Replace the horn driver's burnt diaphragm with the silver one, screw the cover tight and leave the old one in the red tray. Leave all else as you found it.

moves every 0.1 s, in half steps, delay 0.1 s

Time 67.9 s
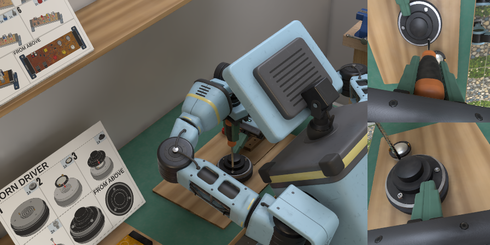C537 R517825635446553435423499564000e623793685 L516791616501600501532500405029e476760553

L498500502500620500500
L500502500500622500500
L500502500500622500500e502512506
L500500502500620500500
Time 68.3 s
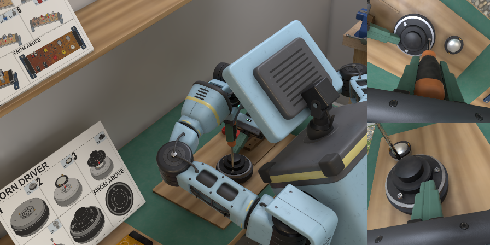C537 R517825635446553435423499564000e623793685 L516791616501600500446500416029e476764555

L500500502500622498500
L500502500498614498500
L498508500500570500500e498504500
L498516500500518502500e496494494
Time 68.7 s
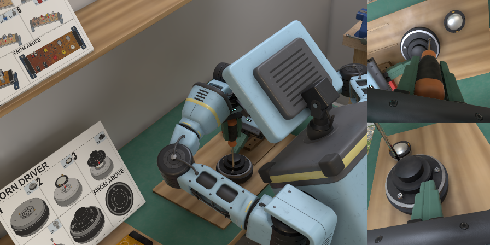C537 R517825635446553435423499564000e623793685 L516792616501600499401501483029e476766556

L498514500500456500500e495490490
L500510502500406500500
L500508502498382500500
L500508502498378500500
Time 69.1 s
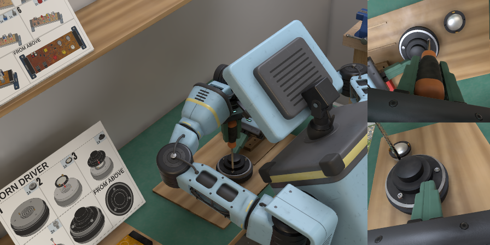C537 R517825635446553435423499564000e623793685 L516793616500600500416500445029e476763555

L500508502500376500500
L500508500500376500500
L500508502500378500500e497482488
L500508502500378500500
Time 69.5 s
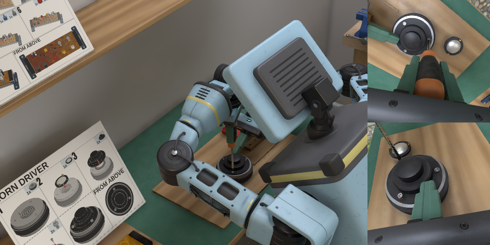C537 R517825635446553435423499564000e623793685 L515793616500600500491500400029e476760553

L500508502500376500500
L500508502500376500500
L498508502500378500500
L498508502500376500500
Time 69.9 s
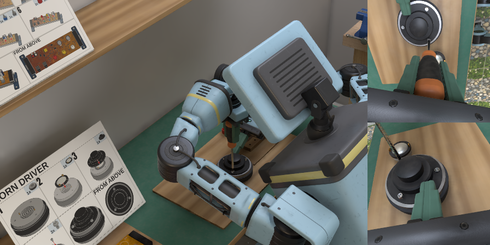C537 R517825635446553435423499564000e623793685 L516793616500600500572500430029e476756552

L498508500500376500500e503478492
L500508500500376502500e505472490
L500508500500376502500e507472492
L500508502500376502500
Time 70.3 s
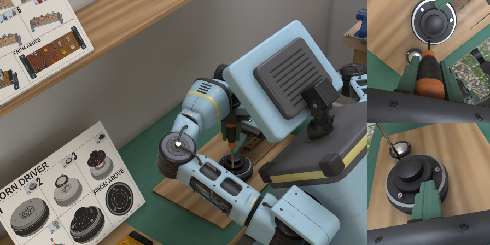C537 R517825635446553435423499564000e623793685 L516793616499600500599501512029e477750550

L498508502500376500500
L498508502500376500500
L498508502498378502500
L500506502498378502500e513470493
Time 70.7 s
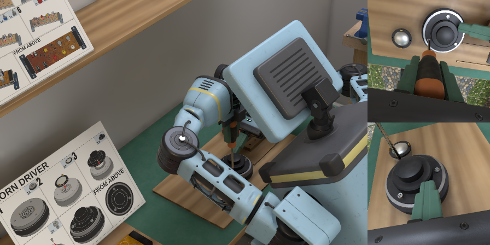C537 R517825635446553435423499564000e623793685 L515793616500600500552500585029e479745549

L500506500500376502500
L500506500500384502500
L498506500498426500500
L498506502498472500500
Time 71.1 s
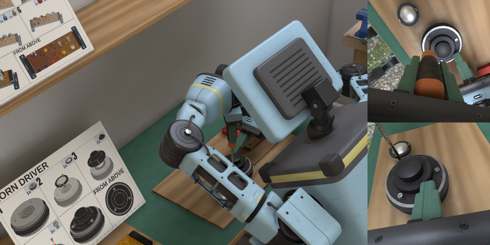C537 R517825635446553435423499564000e623793685 L516792616500600499472500596029e481740547

hold
hold
L500498500
L500492500500508500500
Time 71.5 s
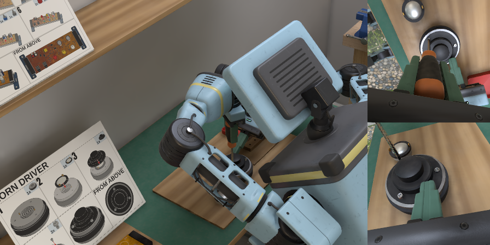C537 R517825635446553435423499564000e623793685 L516792616500600499467501594029e481739547

L500490500500548500500
L498496500500594498500
L498500502500618498500e489524507
L498502502500620500500
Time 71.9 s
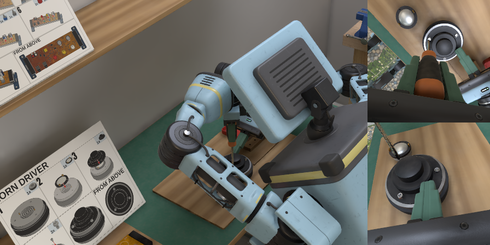C537 R517825635446553435423499564000e623793685 L515791616500600499524501597029e479743548

L500500502500620500500
L500500500500622498500
L500500502500622498500
L500502502500620500500
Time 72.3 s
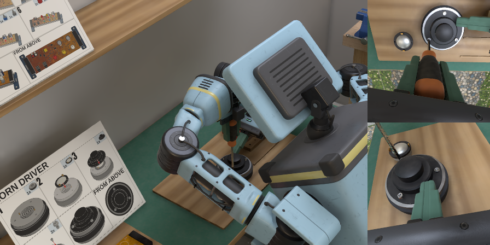C537 R517825635446553435423499564000e623793685 L515791616500600500591500542029e478749550

L500502502500620500500
L500500502500622498500e496520506
L500500502500622498500
L500500500500622498500
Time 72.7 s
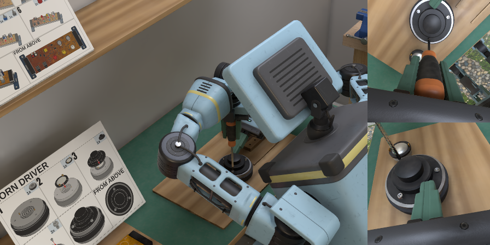C537 R517825635446553435423499564000e623793685 L516791616500600500590500455029e477754551

L500502500500620498500
L498500500500620500500
L500500502500622500500
L500500502500622498500
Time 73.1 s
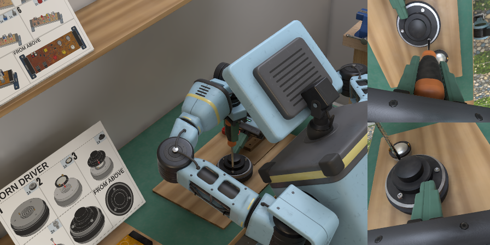C537 R517825635446553435423499564000e623793685 L516791616500600500521500402029e476759553

L500500502500620498500e501514508
L498500500500622500500
L500500500500622500500
L500502500500622500500
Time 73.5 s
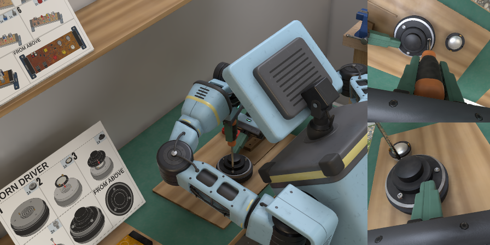C537 R517825635446553435423499564000e623793685 L516791616501600500437501422029e476763555

L500502502500622500500
L500502502498612498500
L498510502498570500500e500504500
L498516500500518500500e495496492
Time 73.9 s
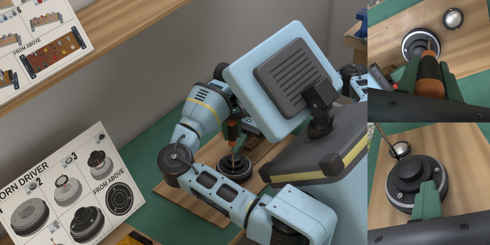C537 R517825635446553435423499564000e623793685 L516792616501600499401501486029e476766556

L498514500500454502500e495490490
L498514502500406502500e497488492
L498514502498382502500e498488494
L498514502498378502500e497486490
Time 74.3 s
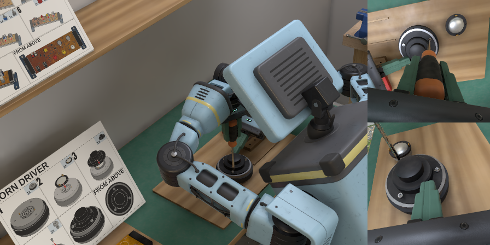C537 R517825635446553435423499564000e623793685 L516792616501600500423501436029e476762554

L498514500498376500500
L498514500498374500500
L498516500498376500500
L498516500498378500500
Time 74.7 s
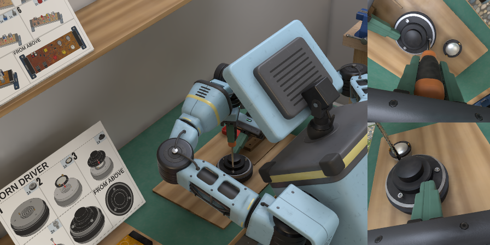C537 R517825635446553435423499564000e623793685 L516792616500600501501501400029e476758553

L498516500498376500500
L498516500498376500500e502482494
L500516500498376500500e503480492
L500516500498376500500e502484494
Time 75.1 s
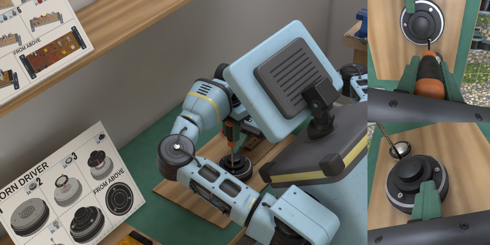C537 R517825635446553435423499564000e623793685 L515792616499600501579501439029e476754551

L500516500498376500500e502484494
L498516500498376498500e504480494
L500516500498376498500e505480492
L500516500498376498500e505480492
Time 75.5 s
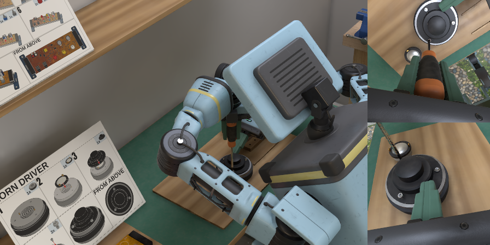C537 R517825635446553435423499564000e623793685 L515792616499600500597501524029e478748549

L500516502498376500500
L500516502498376500500
L500516500500376500500
L500514500500376500500
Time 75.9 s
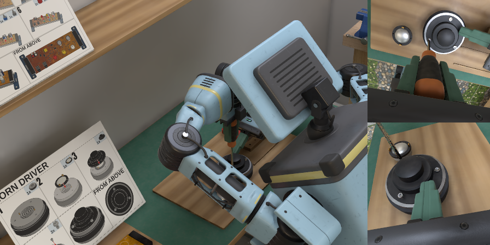C537 R517825635446553435423499564000e623793685 L516792616499600499543501590029e480743548

L500514502500376500500
L500514502500384500500e513472491
L498514502500426500500
L498514502500470498500
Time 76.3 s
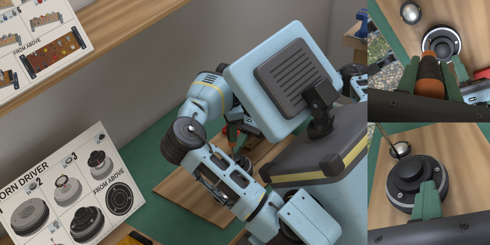C537 R517825635446553435423499564000e623793685 L516792615500600499470501595029e482737547

hold
hold
L500504502
L500494502500506500500
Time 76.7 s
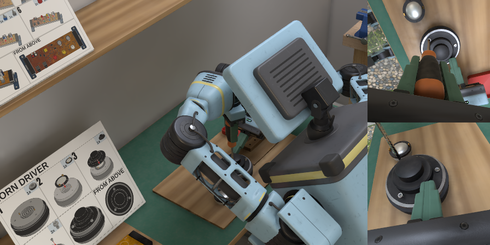C537 R517825635446553435423499564000e623793685 L516792616500600499467501594029e482737547

L500492502500548500500
L498494502500594498500
L498500502500616498500
L498502500500620498500
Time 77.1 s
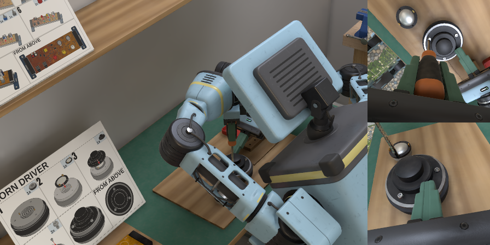C537 R517825635446553435423499564000e623793685 L515791616500600499524501597029e480741548

L500502500500620500500e490524505
L500500502500622500500
L500500502500622498500
L500502502500622498500
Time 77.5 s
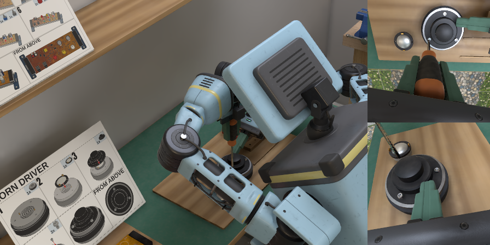C537 R517825635446553435423499564000e623793685 L516791616499600499591501542029e478747550

L498502502500620498500
L500502500500620498500e494522506
L500502500500622498500
L500502502500622500500
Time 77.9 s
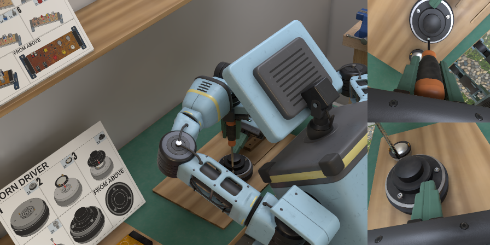C537 R517825635446553435423499564000e623793685 L516791616500600500590500456029e477753551

L500502502500622500500
L500500502500622498500
L500502500500622498500
L498502500500622498500e498516504
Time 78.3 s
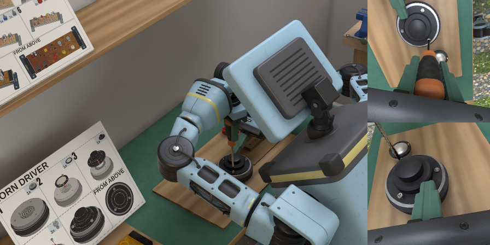C537 R517825635446553435423499564000e623793685 L516791616500600500522500402029e476758553

L500502500500622500500
L500500502500620500500
L500500502500620498500
L498500502498622498500
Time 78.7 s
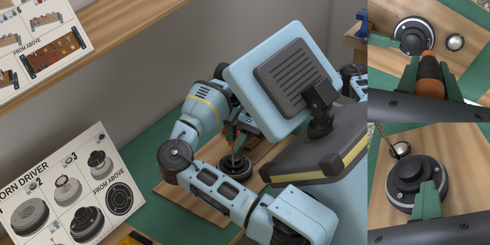C537 R517825635446553435423499564000e623793685 L516791616501600500438501422029e476762554

L500502500500622500500
L500502502500614500500
L500500500500572500500
L498500500500526500500
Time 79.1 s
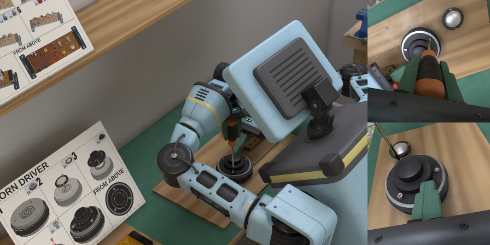C537 R517825635446553435423499564000e623793685 L516791616501600499401501486029e476765556

L498500502500504500500
hold
hold
L500504500e497490492
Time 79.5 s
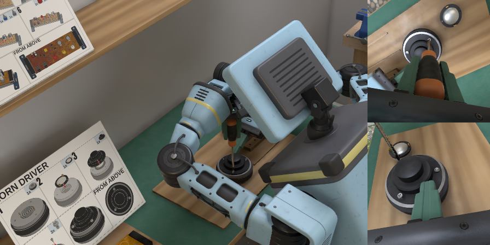C537 R517825635446553435423499564000e623793685 L516791616501600499401501488029e476765556

L498508500e497488492
L498510500e496494494
L500512502500502500500
hold
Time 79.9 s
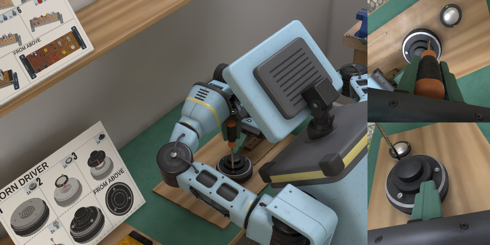C537 R517825635446553435423499564000e623793685 L515792616500600500401500488029e476764555

L500512502500492500500
L498512502500450498500
L498512502500406500500
L500510502500384500500
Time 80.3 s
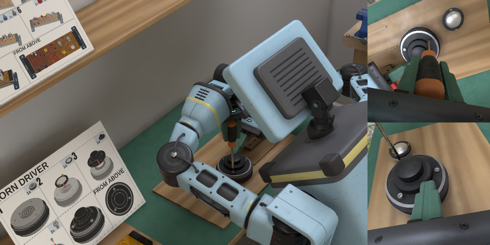C537 R517825635446553435423499564000e623793685 L515792616500600500411500455029e476763554

L500510502500378500500
L500510502500376500500e500482494
L500510502500378500500e499480490
L498510502500378500500e499482490
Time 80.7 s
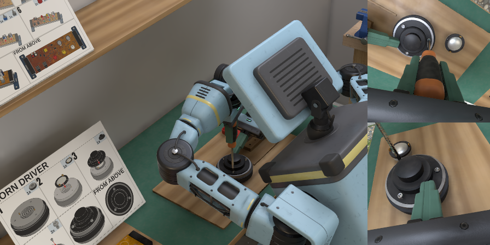C537 R517825635446553435423499564000e623793685 L516792616500600500479500402029e476759553

L498510502500378500500
L498510502500376500500
L498510502500376500500
L500510502500378502500
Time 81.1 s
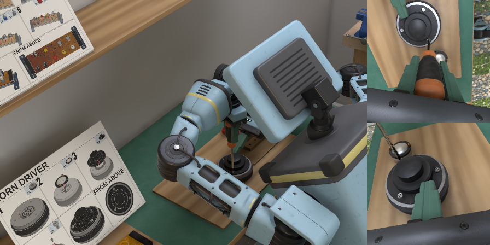C537 R517825635446553435423499564000e623793685 L515792616500600500563500423029e476755551

L500510502500378502500e505476492
L498510502500378502500e505474490
L498510502500376500500e506476494
L498510502500378500500e505476490
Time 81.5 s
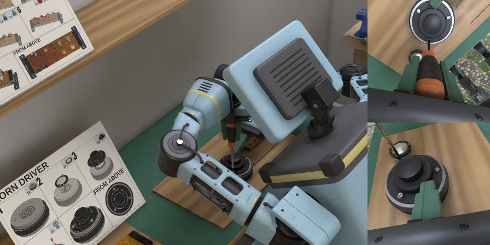C537 R517825635446553435423499564000e623793685 L516792616500600500600500501029e477749550

L498510500500378502500
L498510500498378502500
L498510502498376502500
L498510502498378502500
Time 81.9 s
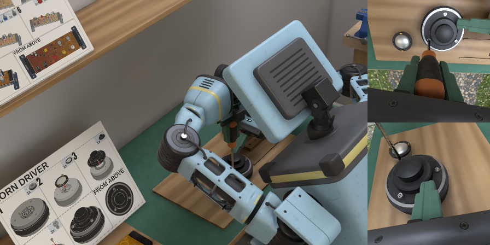C537 R517825635446553435423499564000e623793685 L516792616500600500561500579029e479744548

L498510500498378502500
L498510500500378502500e515468491
L498510500498386502500e517466491
L498510500498428500500
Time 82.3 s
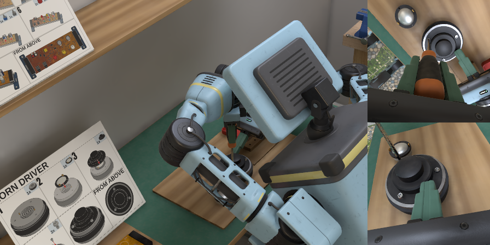C537 R517825635446553435423499564000e623793685 L516792616500600500479500598029e482737546

L498510500498472500500
hold
hold
L500494502
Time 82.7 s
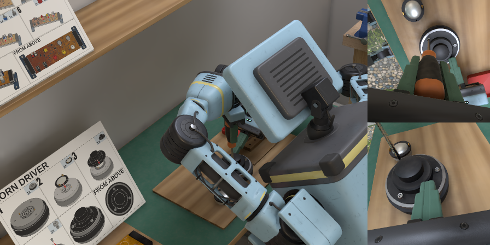C537 R517825635446553435423499564000e623793685 L515792616501600500467500594029e483736546

L500482502498508502500e498510506
L498482502500546500500e487528509
L494494502500588498500
L488500503500604498500
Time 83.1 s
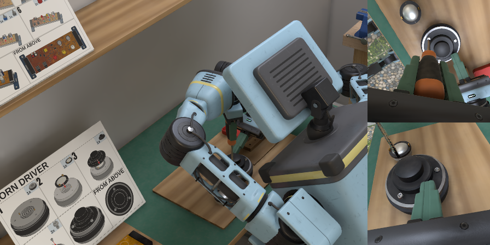C537 R517825635446553435423499564000e623794685 L515790616501600499500501600029e481740547

L486500505500604500500e490522505
L483500507500604500500e494514504
L481500509502610500500e492518503
L479502512500612498500e491526507
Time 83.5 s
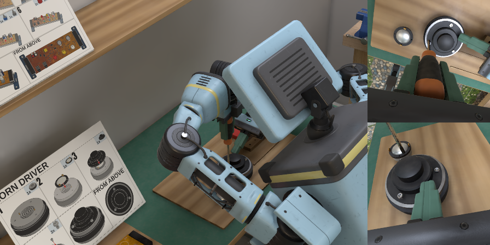C537 R517825635446553435423499564000e623793685 L512790617500600499571501571029e478745548

L477502516500610500500
L480500523500610500500
L482500525500610500500
L486502527500610498500
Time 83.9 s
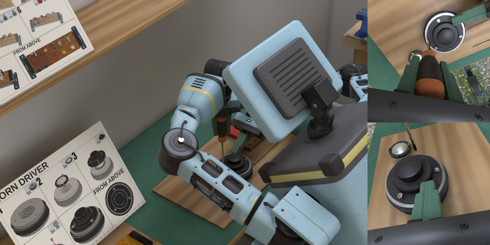C537 R517825635446553435423499564000e623793685 L507790621499600499600501497029e478751552

L490500529500610498500
L496500532500612500500
L500502532500612500500
L504502530500612500500e516508521
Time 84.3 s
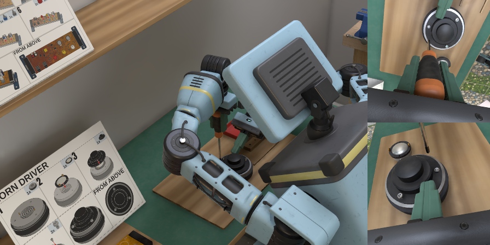C537 R517825635446553435423499564000e623793685 L506790627500600500566500425029e481755557

L508500527500614498500e516508521
L510500521500616498500e515508519
L509502517500616498500
L507500513502616500500
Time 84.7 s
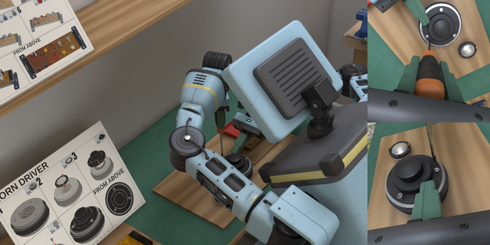C537 R517825635446553435423499564000e623794685 L508790632500600500487500401029e484757562

L505500508500616500500
L504502504500614500500
L502506504500614500500
L500508502500614498500
